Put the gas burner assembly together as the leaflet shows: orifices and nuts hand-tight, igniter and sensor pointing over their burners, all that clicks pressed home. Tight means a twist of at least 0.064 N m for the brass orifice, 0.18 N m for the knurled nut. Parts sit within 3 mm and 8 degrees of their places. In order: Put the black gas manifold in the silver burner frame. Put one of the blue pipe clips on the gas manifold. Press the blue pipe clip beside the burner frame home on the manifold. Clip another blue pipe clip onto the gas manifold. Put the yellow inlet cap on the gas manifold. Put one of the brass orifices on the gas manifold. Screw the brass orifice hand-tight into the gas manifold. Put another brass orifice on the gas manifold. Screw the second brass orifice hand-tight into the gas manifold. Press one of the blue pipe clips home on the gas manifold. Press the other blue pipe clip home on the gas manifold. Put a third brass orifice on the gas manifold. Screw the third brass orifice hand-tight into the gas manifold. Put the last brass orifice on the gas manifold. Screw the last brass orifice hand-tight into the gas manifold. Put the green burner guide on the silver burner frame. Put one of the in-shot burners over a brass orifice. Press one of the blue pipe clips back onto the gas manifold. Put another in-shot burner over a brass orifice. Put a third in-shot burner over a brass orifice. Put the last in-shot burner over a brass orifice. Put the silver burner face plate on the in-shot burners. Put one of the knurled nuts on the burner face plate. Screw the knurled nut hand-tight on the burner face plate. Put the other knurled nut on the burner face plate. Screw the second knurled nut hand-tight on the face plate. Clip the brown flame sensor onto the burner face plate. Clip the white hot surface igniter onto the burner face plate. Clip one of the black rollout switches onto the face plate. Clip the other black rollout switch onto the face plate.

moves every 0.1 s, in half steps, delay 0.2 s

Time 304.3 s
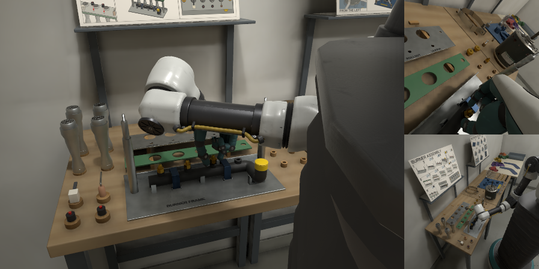C526 R505582389500600500579500561012t514527625i515566626m506543570r490540563l479539558e553534334

R501496499501382501500m500500502l500501501
R499498499501382501500m500500502r500501501
R499498499501382501500m500500502
R497498497501382501500
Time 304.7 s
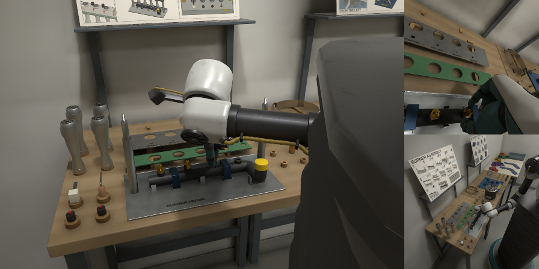C526 R505582389500600499514500599012t515528625i515566626m506543572r490540566l478539559e570535328

R497496497501382501500
R497496497499382501500
R497496497499384501500
R497496497499390501500
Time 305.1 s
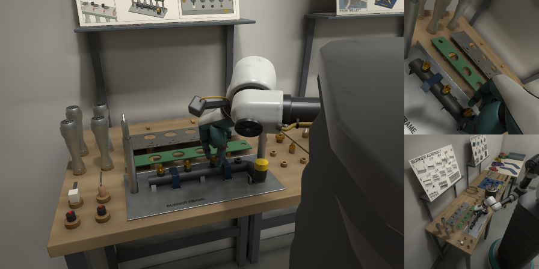C526 R505582389501600501440500580012t515528625i515566626m507543574r490540566l478539559e591530336

R497496497499396501500
R497496497499404501500
R499498499499408501500
R499498499497412500500
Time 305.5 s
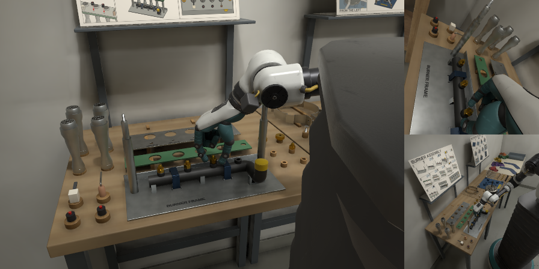C526 R505582388500600501402500520012t515528625i515566626m507543574r490540566l478539559e602518357

R497496500499412499500
R499496499499412499500
R497496497499406499500
R497494497497398500500
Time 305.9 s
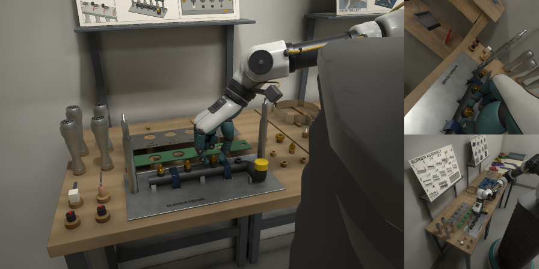C526 R505582388500600502407501463012t515528625i515566626m507543574r490540566l478539559e599508374

R497494497497390500500
R500494497497384497500t500502500i500498500
R500496497497382497500t500504499i500495499
R498496496500382497500t500509498i501491498m500500498r500500498l501500498
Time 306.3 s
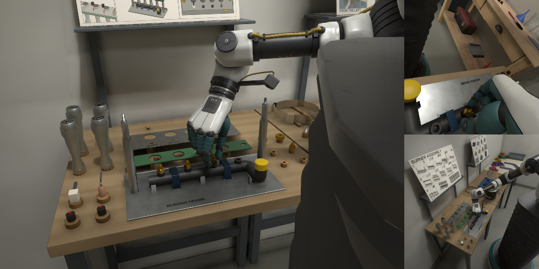C526 R505582388499600502444501417012t515528625i515566626m507543574r490540566l478539559e585512377

R498494496499410499500t500501500i500499500m500501500r500500501l501500500
R498492496498452496500i500503501m500500501r500500501l500500501
R501494499498484496500t499497501
hold
